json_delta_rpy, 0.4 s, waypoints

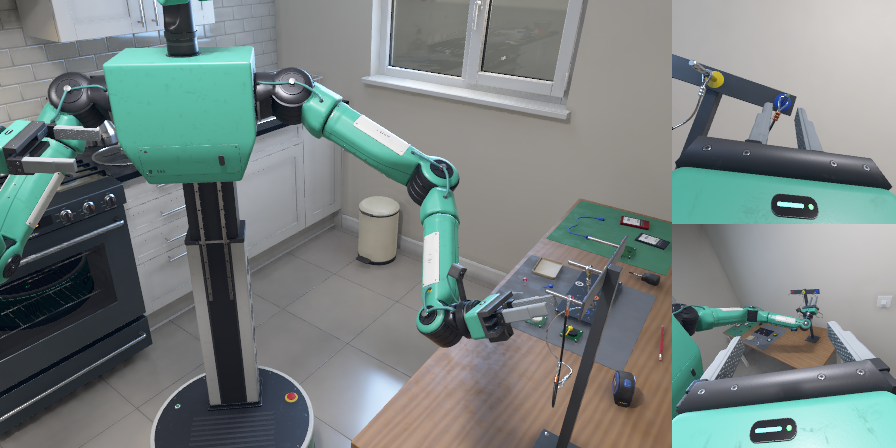R 499 -108 1474, 4 100 -7, 100 -4 -9, 110. L 696 640 1245, 53 65 55, 69 -70 16, 30. Camera 1357 222 1769, -88 9 -47, 11 99 0

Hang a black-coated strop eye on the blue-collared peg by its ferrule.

{"right": {"position": {"x": -0.5, "y": -0.2, "z": 0.1}, "rotation": {"roll": 0.0, "pitch": -0.1, "yaw": 0.0}}, "left": {"position": {"x": -48.2, "y": -48.9, "z": -29.2}, "rotation": {"roll": -0.3, "pitch": -0.1, "yaw": -0.1}}}
